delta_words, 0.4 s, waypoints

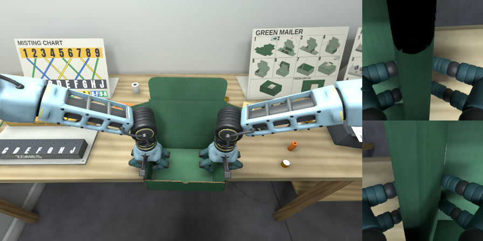R 127 549 279, 4 100 0, -100 4 3, 28, tips 19 -16 108, 19 28 115, -19 28 115, -19 -15 107. L -104 559 290, -4 100 1, -100 -4 4, 13, tips 19 14 109, 19 -15 109, -19 -15 109, -19 15 109. Base. Head 0 48. Camera 560, 0 75 66, 100 0 0

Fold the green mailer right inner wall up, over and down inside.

R right 1 up 3 away 1 tipaway 0 close 18t500504499i500491495m500491495r500504498 L left 2 down 6 tipaway 0 close 2t500500500i500503499m500502499r500500500 B500500500 E500499
